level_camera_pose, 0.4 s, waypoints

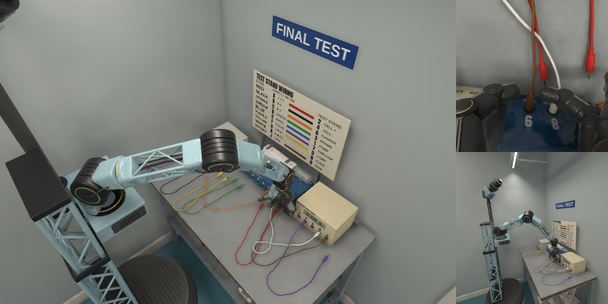R 212 1288 925, 6 100 7, -72 -1 70, 27, tips 0 -29 166, 30 111 168, 0 21 167, -30 98 175. Camera 1326, -3 69 72, 100 4 0
R553822481506600507428499570027t500500500i500500500m500500500r500500500

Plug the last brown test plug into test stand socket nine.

R552819481505600506428499570032t500501499m500506503r500499500
